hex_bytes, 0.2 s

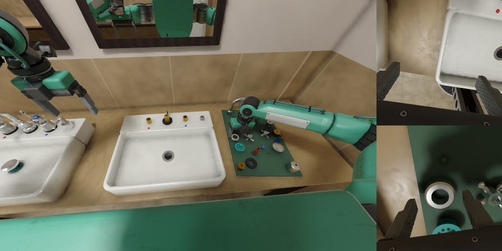R 271 580 412, 1 100 0, 100 0 8, 65. L -361 279 288, 0 100 0, 100 0 8, 110. Base. Camera 630, 0 77 64, 100 0 0

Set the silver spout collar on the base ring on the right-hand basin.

7FF8068B480080080067A800800800800800800000800800800
